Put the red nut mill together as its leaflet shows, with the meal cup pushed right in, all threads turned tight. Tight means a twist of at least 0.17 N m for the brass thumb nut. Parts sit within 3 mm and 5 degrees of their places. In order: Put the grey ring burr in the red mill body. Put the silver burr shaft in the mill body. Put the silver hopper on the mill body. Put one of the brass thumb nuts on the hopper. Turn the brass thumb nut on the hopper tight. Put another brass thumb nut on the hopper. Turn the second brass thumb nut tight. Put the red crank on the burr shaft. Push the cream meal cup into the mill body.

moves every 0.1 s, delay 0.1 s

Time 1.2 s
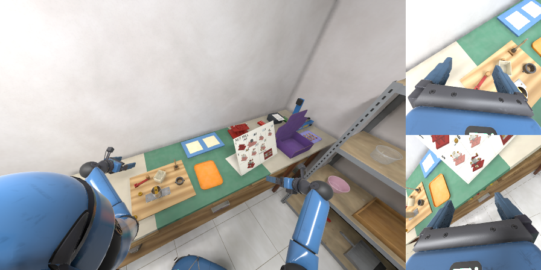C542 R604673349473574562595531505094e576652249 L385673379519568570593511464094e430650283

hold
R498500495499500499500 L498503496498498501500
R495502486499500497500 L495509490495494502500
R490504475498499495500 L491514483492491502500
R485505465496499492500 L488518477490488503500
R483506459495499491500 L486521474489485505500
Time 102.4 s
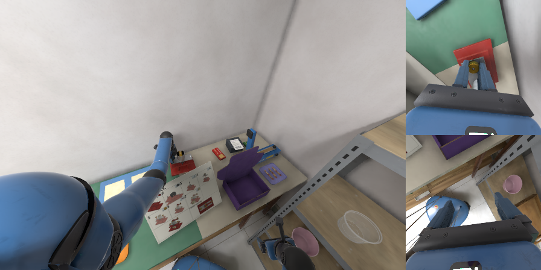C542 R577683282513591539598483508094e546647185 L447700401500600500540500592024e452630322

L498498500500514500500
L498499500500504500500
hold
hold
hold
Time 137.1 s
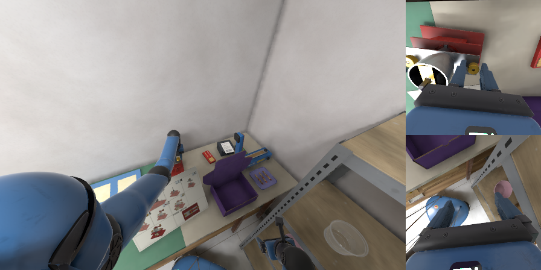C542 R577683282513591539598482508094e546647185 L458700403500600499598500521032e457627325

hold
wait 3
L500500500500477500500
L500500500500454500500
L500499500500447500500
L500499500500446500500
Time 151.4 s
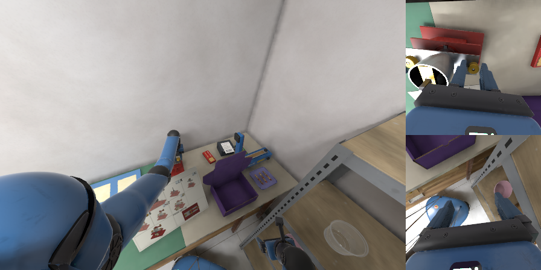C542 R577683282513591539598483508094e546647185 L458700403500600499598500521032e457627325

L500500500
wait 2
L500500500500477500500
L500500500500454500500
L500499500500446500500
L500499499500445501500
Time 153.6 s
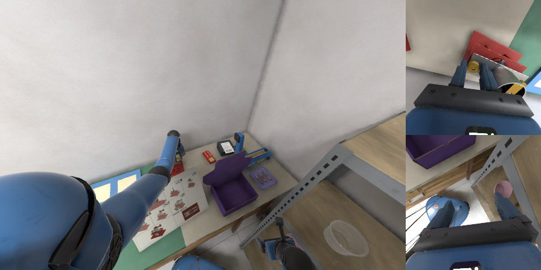C542 R577683282513591539598482508094e546647185 L458700403500600500426500433032e457627325

L500500500500446501500
L500499500500446500500
L500499500500445500500
L500500500500445500500
L500500500500446500500
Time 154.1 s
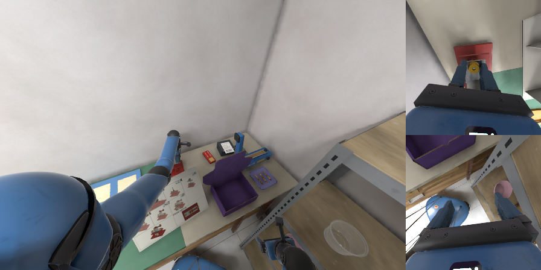C542 R577683282513591539598482508094e546647185 L458700404500600499520499402032e457627325

L500500499500446500500
L500499500500446500500
L500500500500445501500
L500500500500449501481
L500500500500467500500
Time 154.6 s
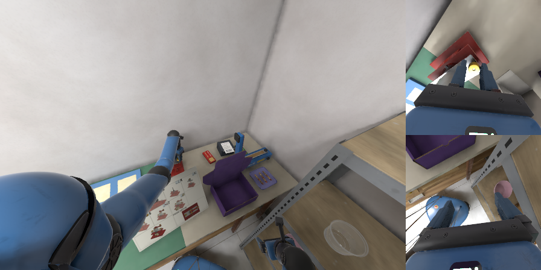C542 R577683282513591539598482508094e546647185 L458700403500600500594500465032e457627325

L500499500500485500500
hold
hold
L499500499500500500500
hold
hold
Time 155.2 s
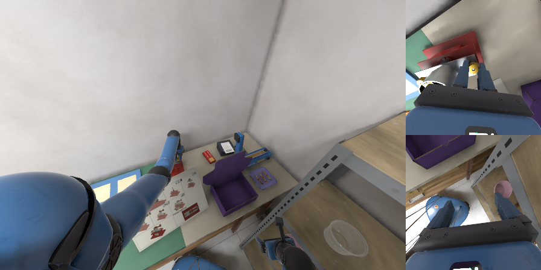C542 R577683282513591539598483508094e546647185 L458700403500600500598500478023e457627325

hold
L499500500500523500500
L499500500500546500500
L499500500500554500500
L499500500500555499500
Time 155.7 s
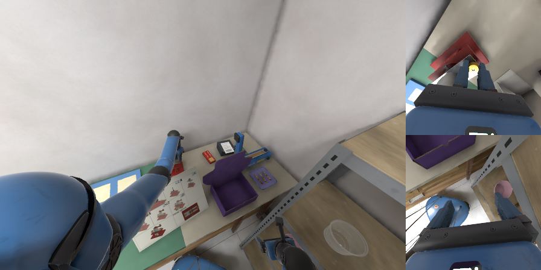C542 R577683282513591539598483508094e546647185 L458700404500600500573500431023e457627325

L499500500500555499500
L498500500500555500500
L498500500500555500500
L498500500500556500500
L498500501500556500500
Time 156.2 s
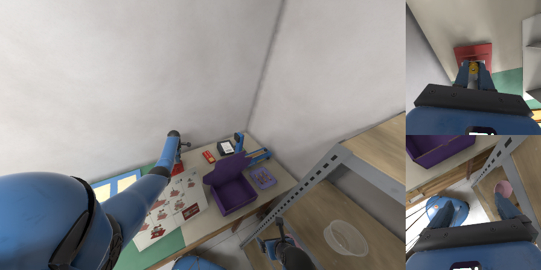C542 R577683282513591539598483508094e546647185 L458700403500600500478500403023e457628325

L498500501500555500500
L498500501500555500500
L498500501500555500500
L498500502500556500500
L499500502500556500500
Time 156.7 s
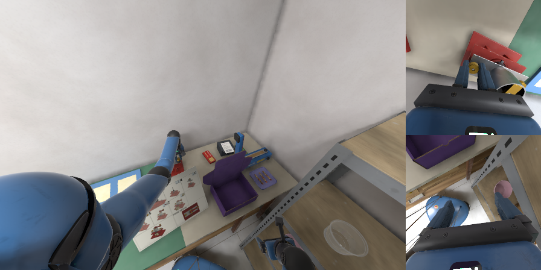C542 R577683282513591539598483508094e546647185 L458700403500600499405500470023e457628325

L499500502500555500500
L499500502501555499500
L499500502501555499500
L499500502500555500500
L500500502500556500500
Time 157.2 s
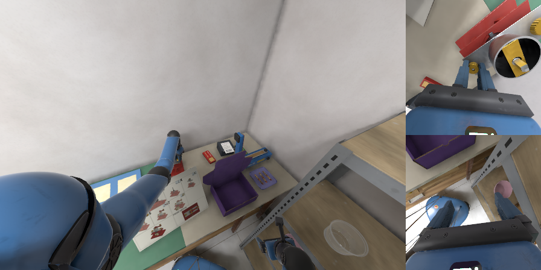C542 R577683282513591539598483508094e546647185 L458700403500600499425500566023e457627325

L500500502500556499500
L500499501500556499500
L500499501501555499500
L500499501500555499500
L500499501500555500500
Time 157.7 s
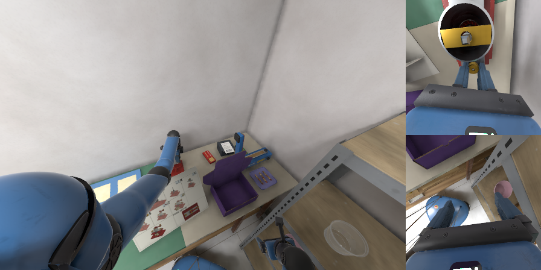C542 R577683282513591539598482508094e546647185 L458700403500600499520501598023e457627325

L500499501501555500500
L500499500500555499500
L500499500500555499500
L500499500500551500510
L500499500501534500509
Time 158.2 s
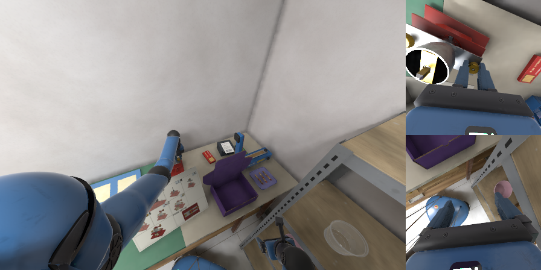C542 R577683282513591539598483508094e546647185 L458700403500600499594500535023e457627325

L500499500500516500500
hold
L500500499500501500500
hold
L500500500
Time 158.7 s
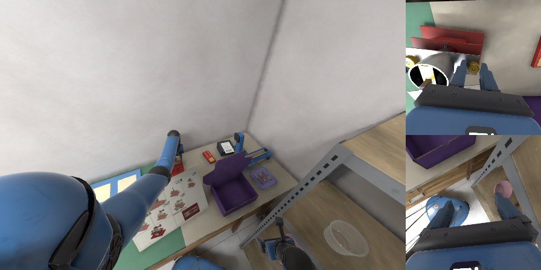C542 R577683282513591539598482508094e546647185 L458700403500600499598500521032e457627325

hold
hold
hold
L500500500500481500500
L500500500500461500500
L500500500500454500500
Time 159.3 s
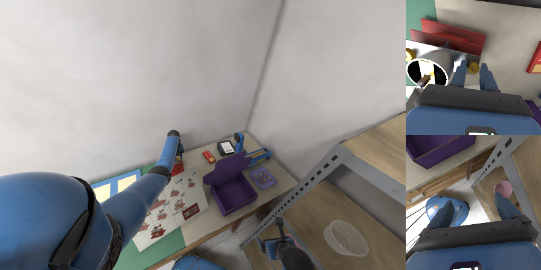C542 R577683282513591539598483508094e546647185 L458700404500600499588500548032e457627325

L500500499500454500500
L500500499500454500500
L500499500500453500500
L500499500500453501500
L500500500500454501500
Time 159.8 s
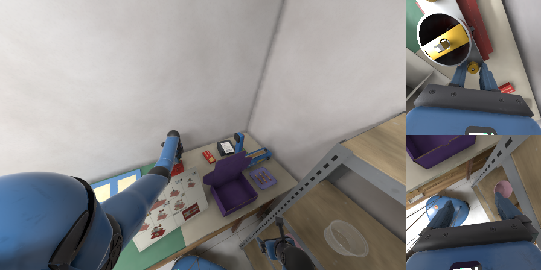C542 R577683282513591539598482508094e546647185 L458700403500600500526500597032e457628325

L500500500500454500500
L500500500500454500500
L500499500500454500500
L500499500500457500481
L500500499500471500500
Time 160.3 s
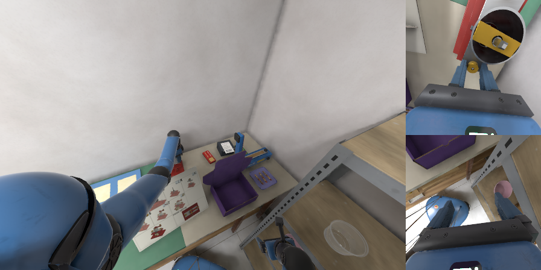C542 R577683282513591539598482508094e546647185 L458700403500600500437500578032e457628325

L500500499500487500500
L500500500500496500500
hold
hold
hold
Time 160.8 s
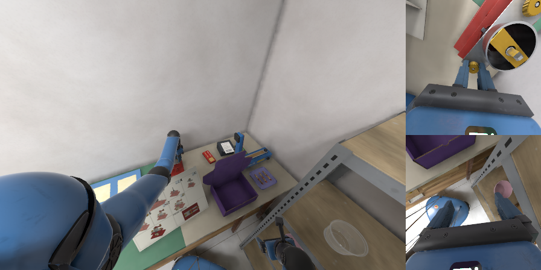C542 R577683282513591539598483508094e546647185 L458700403500600500428500569023e457628325

L500500501500500500500
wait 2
L499500501500519500500
L499500501500539500500
L499500501500546500500
L500500501500547500500
L500500501500548500500
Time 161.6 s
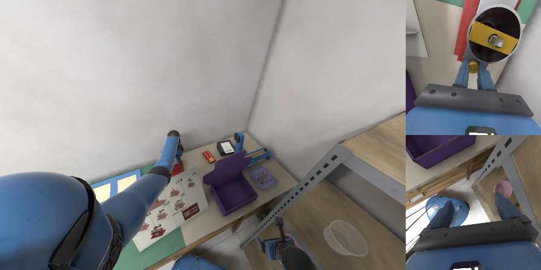C542 R577683282513591539598483508094e546647185 L458700403500600500473500596023e457627325

L499499501500548499500
L499499501500548499500
L500499501500548500500
L500499501501548500500
L500499500501546500500
